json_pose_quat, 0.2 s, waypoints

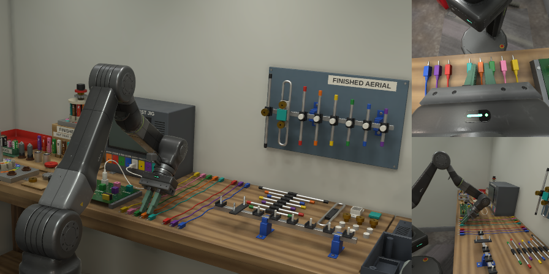R 341 302 20, -46 -48 -74, -72 69 0, 17. Base. Camera 99 -1245 644, 26 94 -24, 97 -25 4
{"arm": {"position": [0.341, 0.302, 0.020], "rotation": [0.329, 0.366, -0.859, 0.140], "gripper": 0.017}, "base": [0.000, 0.000, 0.000]}

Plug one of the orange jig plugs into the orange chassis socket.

{"arm": {"gripper": 0.000}}
